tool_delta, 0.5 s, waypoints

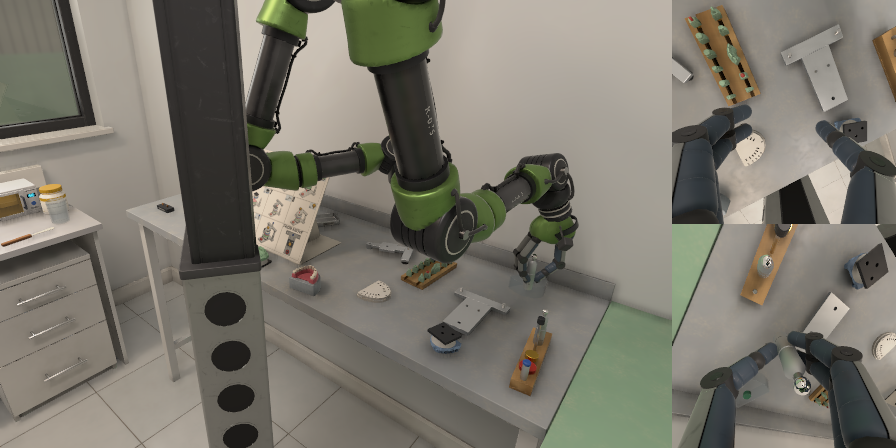R 432 499 835, -21 98 1, -98 -21 2, 10, tips 0 -15 145, 12 12 147, -12 13 147. L 214 488 944, 26 97 0, 31 -9 -94, 69, tips 0 44 145, 12 -43 147, -12 -43 147. Base. Camera 639, 0 41 91, 100 0 0

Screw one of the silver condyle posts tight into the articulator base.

R442514539499514439490t500512495i500491497m500491497 L500500500500500500501t500500500i500500499m500500499
